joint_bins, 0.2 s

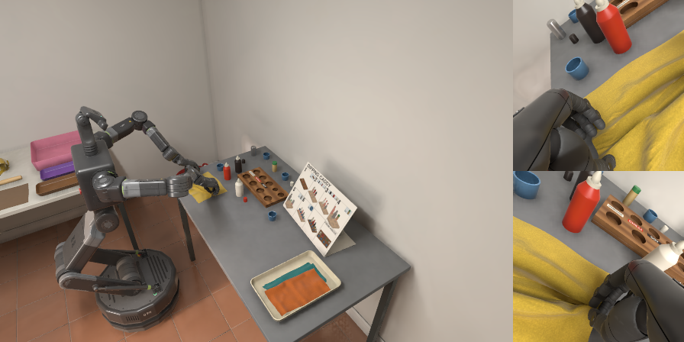R joints 98 33 -119 98 45 -48 90, 560 -119 31, 3 9 -100, 100 2 3, 0, tips 16 44 121, 21 59 124, 4 58 124, -13 56 121, -28 58 109. L joints 99 30 -120 105 43 -57 102, 525 91 32, 3 -10 -99, -100 -5 -2, 33, tips 15 -23 124, 21 -72 125, 4 -69 125, -13 -72 122, -28 -74 109. Torso joints 267. Base. Camera 59 -1609 1281, 39 71 -58, 87 -49 -2

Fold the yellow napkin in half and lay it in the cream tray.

128 128 128 128 128 128 128 0 128 128 128 128 128 128 128 128 128 128 128 128 128 128 128 127 128 128 128 128 128 128 77 128 126 128 128 130 128 128 129 128 128 129 128 128 131 128 128 128 128 128
